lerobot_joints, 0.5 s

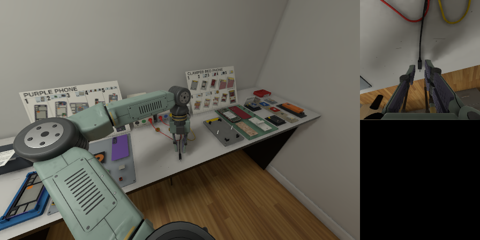R joints -60 108 83 113 60 95 -58, 613 3 876, -21 -2 -98, 7 -100 0, 22. Torso joints 577. Base. Camera 243 1 1320, 80 0 -61, 1 -100 0
{"j1.pos": -60.3, "j2.pos": 108.2, "j3.pos": 83.1, "j4.pos": 113.4, "j5.pos": 60.4, "j6.pos": 95.1, "j7.pos": -58.1, "grip.pos": 18, "t1.pos": 576.6, "forward.pos": 0.0, "left.pos": 0.0, "turn_left.pos": 0.0}

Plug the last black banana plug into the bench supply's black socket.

{"j1.pos": -60.2, "j2.pos": 106.1, "j3.pos": 86.4, "j4.pos": 115.3, "j5.pos": 63.7, "j6.pos": 92.3, "j7.pos": -58.5, "grip.pos": 18, "t1.pos": 576.6, "forward.pos": -0.1, "left.pos": 0.0, "turn_left.pos": 0.0}
